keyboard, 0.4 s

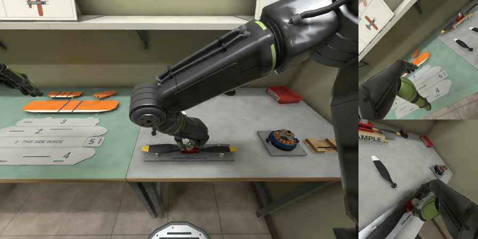R 33 339 247, 0 100 -1, 91 0 42, 29, tips 14 25 124, 24 69 126, 6 69 125, -10 43 57, -22 41 52. L -367 175 230, 0 100 0, 0 0 -100, 96, tips 15 12 123, 21 -106 124, 4 -106 125, -13 -107 122, -28 -104 102. Base. Head 0 43. Camera 393, 0 68 73, 100 0 0

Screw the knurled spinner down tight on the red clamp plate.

R> d1 q50 z6 index -1 -1 0 middle 1 -1 1 ring 0 0 4 little 0 0 3
